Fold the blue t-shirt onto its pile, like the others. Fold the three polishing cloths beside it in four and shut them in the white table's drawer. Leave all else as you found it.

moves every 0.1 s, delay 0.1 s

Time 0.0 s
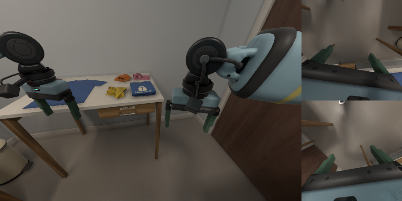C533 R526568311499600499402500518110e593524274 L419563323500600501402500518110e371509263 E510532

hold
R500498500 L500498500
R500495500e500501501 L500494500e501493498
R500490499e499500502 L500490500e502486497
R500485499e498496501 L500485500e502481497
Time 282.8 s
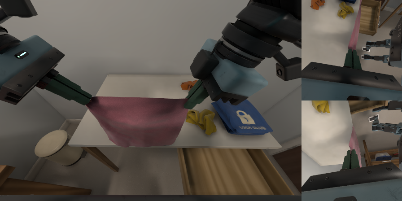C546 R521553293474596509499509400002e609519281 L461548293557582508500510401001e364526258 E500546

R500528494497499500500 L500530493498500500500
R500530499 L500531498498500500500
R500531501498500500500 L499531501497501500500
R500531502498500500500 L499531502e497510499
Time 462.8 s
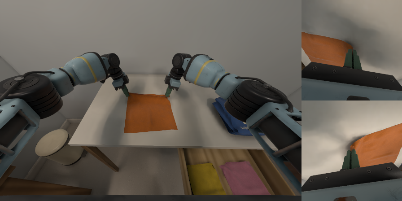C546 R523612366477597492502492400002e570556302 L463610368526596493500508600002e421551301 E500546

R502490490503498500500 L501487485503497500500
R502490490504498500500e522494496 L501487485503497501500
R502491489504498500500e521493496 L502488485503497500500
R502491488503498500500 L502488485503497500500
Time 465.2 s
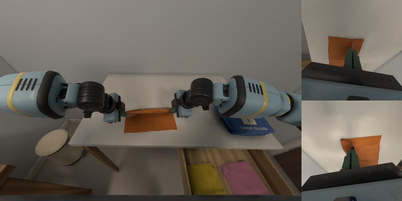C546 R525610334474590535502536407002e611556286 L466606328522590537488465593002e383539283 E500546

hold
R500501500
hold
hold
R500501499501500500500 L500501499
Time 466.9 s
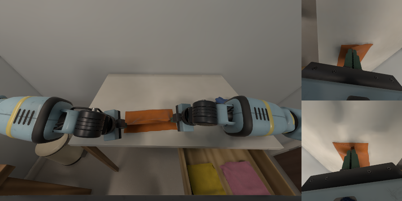C546 R526617325473585545501547412002e615563281 L467615318521585549487453587002e382545283 E500546

R500504495502500500500 L500504494502500500500
R500503497 L500502496
L500501499501500500500
hold
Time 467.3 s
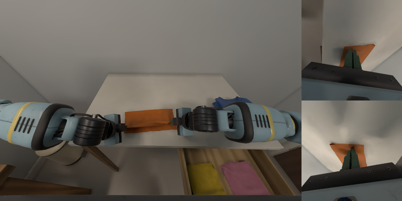C546 R526619323473584548500549413002e616564280 L467616316521583551487451586002e382548283 E500546

hold
R500499500500500500505 L500500499500500500510
R500499499 L500499499500500500506
R500499498501500500510 L500499498500500500507
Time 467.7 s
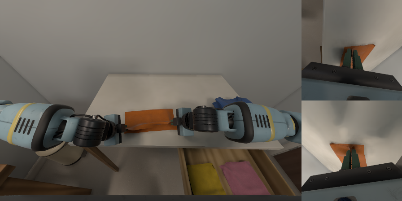C546 R526619323473584548500549413005e616564280 L467617316521583551487451586012e382548283 E500546

R500498497 L500498497
R500498496500500500509 L501497495500500501511
R500497496 L501497495
R501498496500501500505 L500497496500500500505
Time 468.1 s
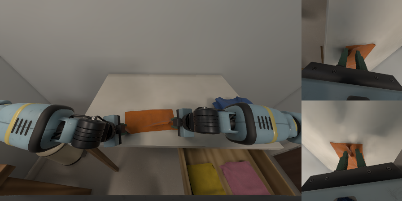C546 R526618321473584548500550413023e616564280 L467616314521583551487450586023e382548283 E500546

R500498497 L500498497
R499499497 L500499497
hold
hold
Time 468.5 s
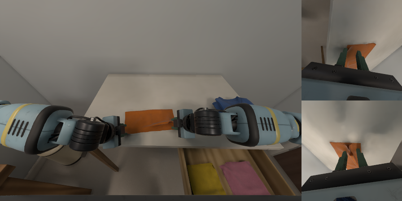C546 R526617320474583548500550413028e617564280 L467615312521583551487450586028e382548283 E500546

hold
R500500502497499500500 L500500500
R500500503494499500503
R500499505492499500500
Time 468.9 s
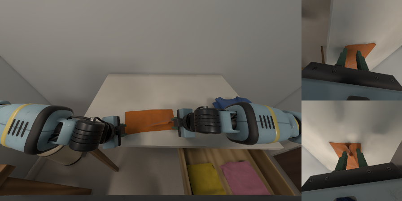C546 R526617320474585546500547412028e617563280 L467615312521583551487450586028e382548283 E500546

R501500506489499499500
R501500507487498499500
R500500506487498499500
R499500504487498499500
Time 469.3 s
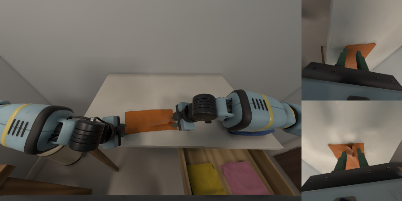C546 R527617323474592530503532405031e615560282 L467615312521583551487450586028e382548283 E500546

R500500503487498499500
R500502502487498499500
R500505501487499499495
R500506502488499499500
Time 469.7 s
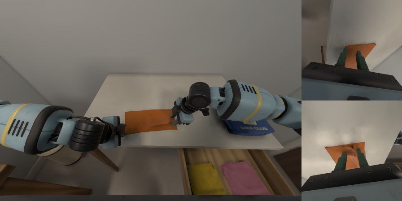C546 R526618324475596510506512401031e611559285 L467615312521583551487450586028e382548283 E500546

R500505503490499499491
R499503504495499500500
R500502504e496497503
R500501502500500500500
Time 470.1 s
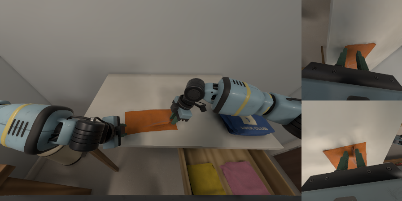C546 R526620325475597498507500400022e607560288 L467615312521583551487450586028e382548283 E500546

hold
L500500500
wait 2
R500501500
hold
R500502500
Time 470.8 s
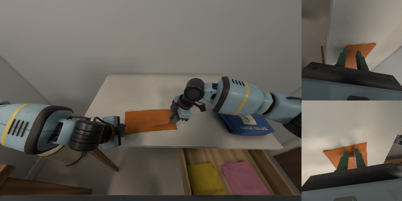C546 R526620326475597498507500400022e607559288 L467615312521583551487450586028e382548283 E500546

hold
R500501500
R499501500
hold
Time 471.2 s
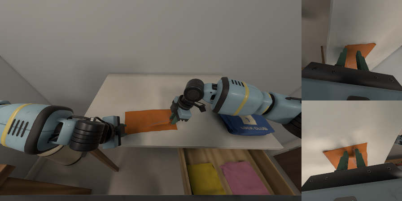C546 R526621326475597498507500400022e607559288 L467615312521583551487450586028e382548283 E500546

R500501500
R500501500
hold
hold
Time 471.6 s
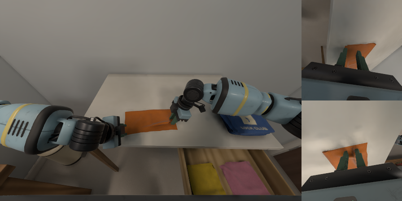C546 R526621326475597498507500400022e606560288 L467615312521583551487450586028e382548283 E500546

hold
R500501500
hold
R500502500
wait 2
R500501500500500500506
R500502499
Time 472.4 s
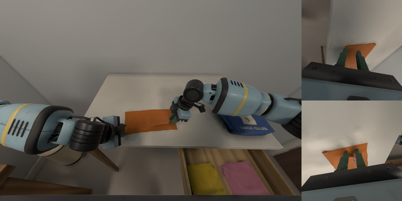C546 R526622326475597498507500400023e606560288 L467615313521583551487450586028e382548283 E500546

R500502498500500500506
R500501496
R500502496500500500506
R500502496
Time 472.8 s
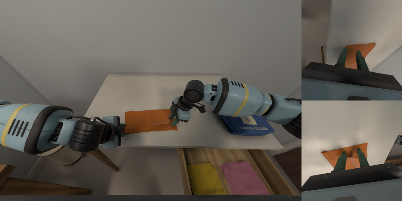C546 R526621325475597498508500400039e607560288 L467615312521583551487450586028e382548283 E500546

R501502496499500500505
R501502497
R500502497500500499506
R500501496
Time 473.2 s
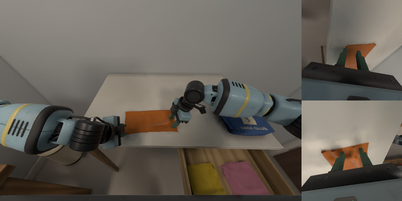C546 R526621324475597498508500400049e607560288 L467615312521583551487450586028e382548283 E500546

R501501496500500500500
hold
hold
hold
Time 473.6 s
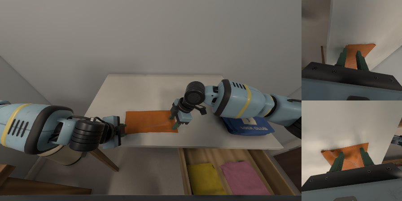C546 R526621322475597498508500400049e608560287 L467615312521583551487450586028e382548283 E500546

R501498500 L500497501497501500505
R501493499500501501500 L500494501493501499513
R501486499 L501490503490502498500
R501483499500503501503 L501489504488505498504
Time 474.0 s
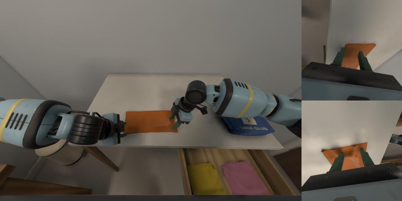C546 R526619322475597498507500400050e608559287 L467613313522587545488457589041e381546282 E500546

R499486499500506502500 L501491506489508499500
R498491499500508502500 L501493509490510499504
R498493499500509502500 L501495512490511499500
R497493498501510502504 L501496516490511500503e507490505
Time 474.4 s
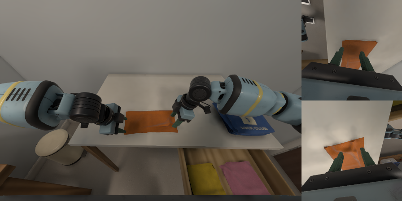C546 R526614322472596501497500400053e610557286 L468609316528592527499473596049e380540281 E500546

R497493497501510502500 L502496518491511500500
R496492496500509503500 L503495520491511499503
R496493496500509503500 L502496521491510499500
R496493497500508502503 L502496522492510500503
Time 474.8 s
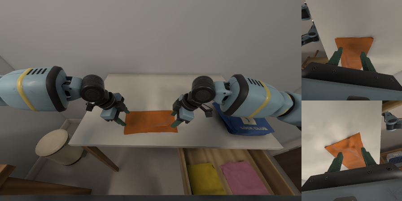C546 R524611320469595506482500402057e612557285 L469607325532594508515487598055e384538284 E500546

R496493497500508502500 L503496521493509500500
R496494496500507502500 L503496521493509500500
R496495497500506501500 L502498517494507500500
R497496498500504500500 L501498512496505499500
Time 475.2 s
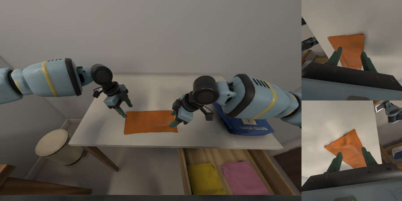C546 R523608319468594510471500404060e612556284 L470605334532594492529498596058e392541290 E500546

R498498499500502500500 L500499506
hold
hold
hold
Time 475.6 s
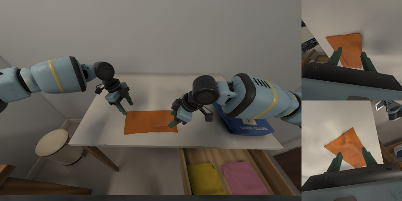C546 R522607319468594511468500405060e612556285 L470605336533594489532500595058e395542292 E500546

R497500498500503500500 L503500502500503500500
R494499495500507500500e499497502 L507500505500507500500
R491499493500511501500e495496504 L511500508500511500500e519499510
R488499492500514500500 L514500509500514500500
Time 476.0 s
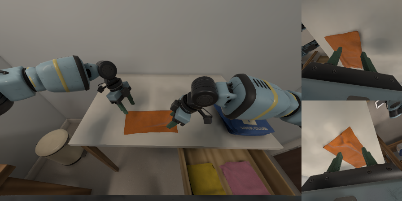C546 R520607317469594513461500408060e612555285 L472605338532594487539500592058e397543293 E500546

R487500492500516500500 L514500510500516500500
R487500493500516500500 L514500509500516500500
R487500494500515500500 L514500507501516500500
R488500495500516500500 L513500506501516500500
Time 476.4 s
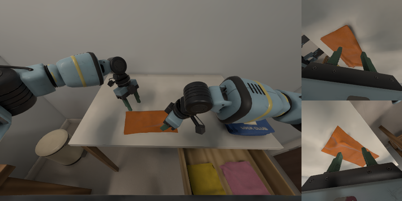C546 R515606314473594520440500420060e607555289 L478605341527594479560500580058e408544298 E500546

R488500496500516500500 L512500504500515500500
R488500498500516501500 L512500502500515500500
R488500499500516501500 L512501501500516500500
R488501501500515500500 L513502500500516500500e524500504
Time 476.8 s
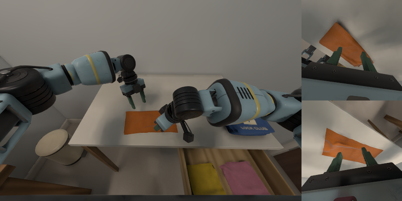C546 R509606312478594526423499437060e600556293 L484605343521594473577500563058e419546301 E500546

R487502503500515500500 L514503499500515500500
R487503503500516500500e478500509 L513503499501515500500
R488504503501516500500 L513504498501516500500
R489504503500515500500 L512504498500516500500
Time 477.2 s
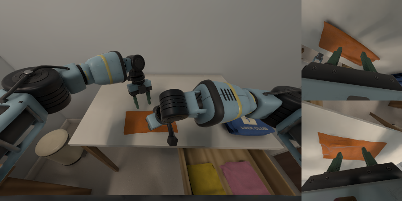C546 R503607313485594531410500457060e590557297 L490606342514594469590500543058e429546302 E500546

R491505503500515500500 L510505498500515500500
R493506504500516500500 L508506498500515500500
R492509504500516500500 L508509498500516500500
R492512504500515500500 L509512497500515500500
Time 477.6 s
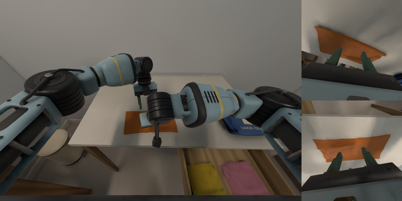C546 R500610315493594533402500480060e582559299 L494608342506594466598500520058e439549302 E500546

R495512503500512500500 L507512497500512500500
R497509503501508500500 L503509498500509500500
R499505501500504500500 L501505500
hold
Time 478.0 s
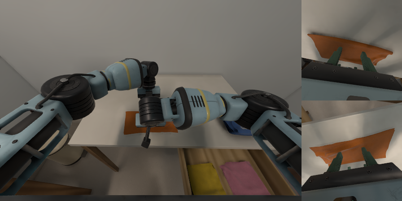C546 R497614316499594534400500496060e576563300 L496613341501594466600500503058e445552302 E500546

L500500500500500500500
hold
hold
R500502500 L500502501
R500505501 L501505501
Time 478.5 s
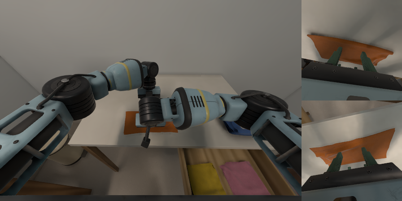C546 R497614316499594534400500497060e576563300 L496613341501594466600500503058e446552302 E500546

R500508501e500500500 L502508501
R501509501 L502509501
R501508501 L502507501
R500506501 L501505501
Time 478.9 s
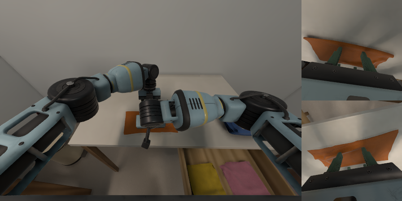C546 R498618316499594534400500497060e576564300 L497616341501594466600500503058e448554301 E500546

R500503500
L500501500
R500501500
hold
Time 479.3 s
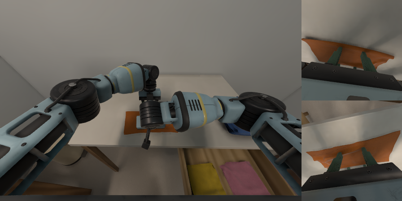C546 R498619316499594534400500497060e576565299 L497617341501594466600500503058e449555301 E500546

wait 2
L500501500
R500501501 L500502500
R500502501 L500503499
R500503501 L500503498
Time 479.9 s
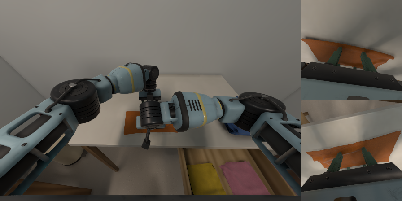C546 R498619317499594534400500497060e576565299 L497618341501594466600500503058e449555301 E500546

R500503501 L500504499
R500502501 L500504499
R500502501 L500503498
R500503501 L500503499500500500503
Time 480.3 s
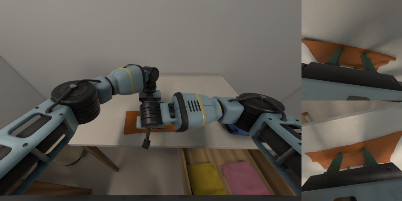C546 R498621317499594534400500497060e576565299 L497619341501594466600500503058e448556301 E500546

R500503501 L500504499
R500503501
L500503499500500500497
hold
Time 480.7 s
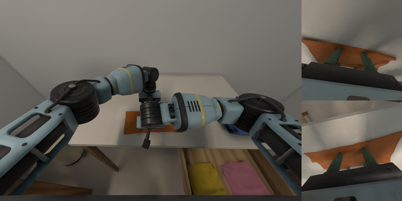C546 R498621318499594534400500497060e576566299 L497619341501594466600500503060e448556302 E500546

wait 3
L500503500
hold
L500503500500501500503
hold
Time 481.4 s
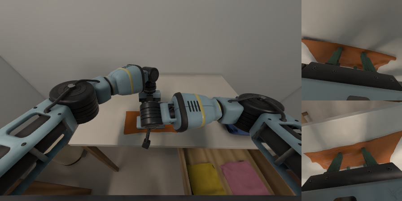C546 R497621317499594534400500497060e576566299 L497619341501594466600500503058e447556302 E500546

hold
R500503501500500500493 L500504500500500501492
hold
hold
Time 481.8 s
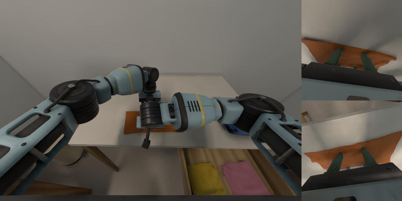C546 R497621318498594534400500497053e576566299 L497619341501594466600500503060e448556302 E500546

R501503500
R501503500500500500494 L499503500499500500494
hold
L500504500
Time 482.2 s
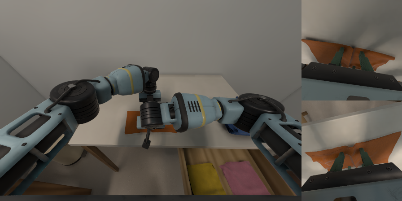C546 R498621318498594535400500497047e576566299 L497619341501594466600500503047e448556301 E500546

hold
R500504500500500500493 L500504500500500500494
hold
R500503500
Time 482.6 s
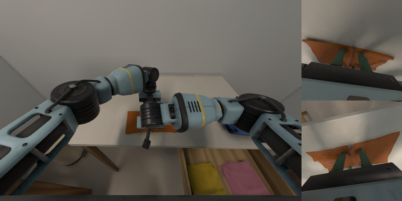C546 R498621318498594535400499497041e576566299 L497619341501594466600500503041e448556301 E500546

hold
R500503500499500500494 L500504501500500501493
hold
hold
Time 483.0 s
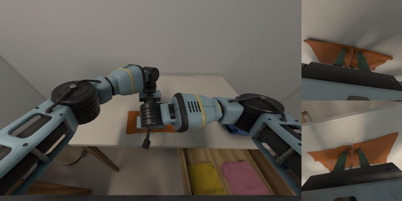C546 R498621318498594535400500497035e576566299 L498619341500594466600501503034e448556301 E500546

hold
R500504500499500500494 L499504500500500500495
hold
hold
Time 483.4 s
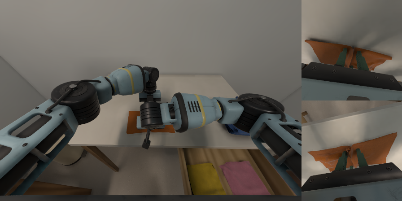C546 R497621318498594534400499497029e576566299 L497619341501594466600500503029e448556301 E500546

R500503500
R500503500500500500493 L499503501500500500493
hold
L500504500
hold
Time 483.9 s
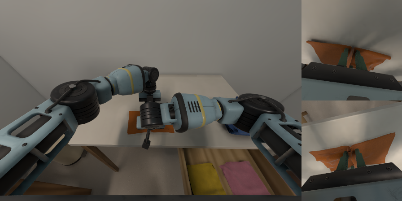C546 R497621317498594535400499497023e576566299 L497619341501594466600500503022e448556301 E500546

R500504500499500500494 L500504500500500501494
hold
R501503499 L500504500500500500500
hold
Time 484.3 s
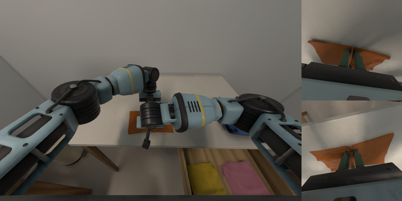C546 R497621317498594534400499497017e576566299 L497619341500594466600501503016e448556301 E500546

R500504500500500500494 L500504500500500500494
hold
L500503501
R500503500
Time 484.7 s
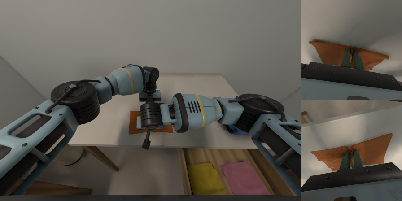C546 R497621317498594535400499497012e576566299 L497619341501594466600500503011e448556301 E500546

R500503500499500500494 L500504500500500500494
R500503500499500500494 L499504500500500500495
L499504500
hold
R501504500
